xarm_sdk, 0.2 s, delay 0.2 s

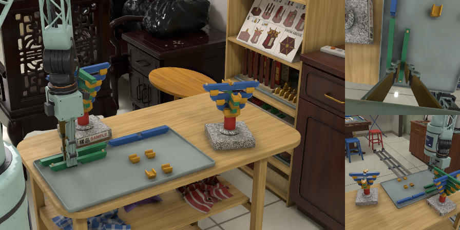R 412 484 41, 0 0 -100, 0 -100 0, 15. Base. Camera -79 -1015 923, 46 78 -43, 86 -51 -1
arm.set_servo_cartesian([412.3, 483.9, 41.3, 179.9, 0.1, 0.1])
arm.set_gripper_position(72)
base.move(0.0, 0.0, 0.0)

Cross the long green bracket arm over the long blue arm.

arm.set_servo_cartesian([422.9, 481.8, 75.5, 180.0, 0.0, -0.6])
arm.set_gripper_position(2)
